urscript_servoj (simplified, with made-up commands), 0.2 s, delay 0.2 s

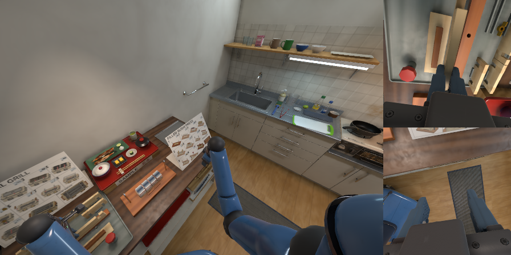R joints -4 16 113 0 -112 -37, 550 -180 1070, 30 2 -95, 63 -76 18, 64. L joints 49 -2 123 -1 -113 82, 306 481 997, 8 11 -99, 74 66 14, 11. Torso joints 786. Base. Head -9 41. Camera 113 -13 1721, 75 -12 -65, -15 -99 0
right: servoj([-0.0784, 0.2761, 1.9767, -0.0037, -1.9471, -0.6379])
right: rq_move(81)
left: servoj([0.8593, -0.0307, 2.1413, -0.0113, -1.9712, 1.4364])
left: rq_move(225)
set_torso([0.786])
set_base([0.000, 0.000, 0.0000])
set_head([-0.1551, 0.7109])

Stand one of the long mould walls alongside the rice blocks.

right: servoj([-0.0789, 0.2766, 1.9753, -0.0035, -1.9462, -0.6374])
left: servoj([0.5287, -0.1343, 2.2290, -0.0066, -1.9618, 1.7654])
left: rq_move(255)
set_base([0.000, 0.000, 0.0001])
